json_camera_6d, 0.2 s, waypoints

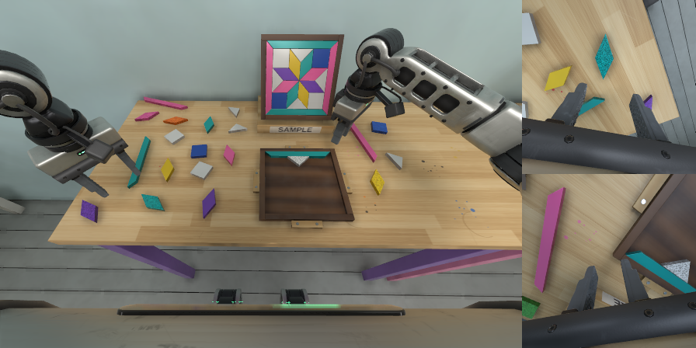R 218 -107 521, 0 58 82, -69 59 -42, 33. L -300 13 398, 0 57 82, -66 62 -43, 60. Base. Head 0 55. Camera 1285, 0 -57 -82
{"right": {"position": [0.218, -0.107, 0.521], "rotation": [0.724, 0.564, -0.396, -0.690, 0.592, -0.417], "gripper": 0.033}, "left": {"position": [-0.300, 0.013, 0.398], "rotation": [0.754, 0.537, -0.379, -0.657, 0.617, -0.432], "gripper": 0.060}, "base": [0.000, 0.000, 0.000], "head": [0.001, 0.960]}

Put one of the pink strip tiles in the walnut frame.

{"right": {"position": [0.270, -0.124, 0.538], "rotation": [0.441, 0.735, -0.516, -0.897, 0.360, -0.255], "gripper": 0.033}, "left": {"position": [-0.300, 0.013, 0.398], "rotation": [0.754, 0.537, -0.379, -0.657, 0.617, -0.433], "gripper": 0.061}, "base": [0.000, 0.000, 0.000], "head": [0.001, 0.959]}
